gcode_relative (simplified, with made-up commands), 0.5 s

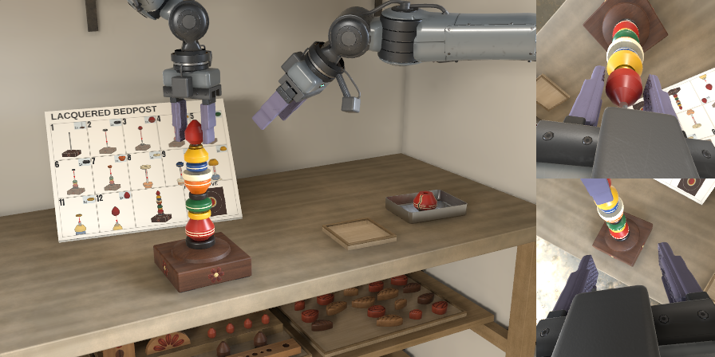R 440 11 321, 57 42 -71, 59 -81 -1, 72. L 544 122 276, 0 0 -100, 75 66 0, 47. Base. Camera -583 509 566, 86 -41 -30, -43 -90 -2

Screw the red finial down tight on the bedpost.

T2 G91 G1 X0.4 Y-0.3 Z0.9 A0.0 B0.1 C57.4 S46.7
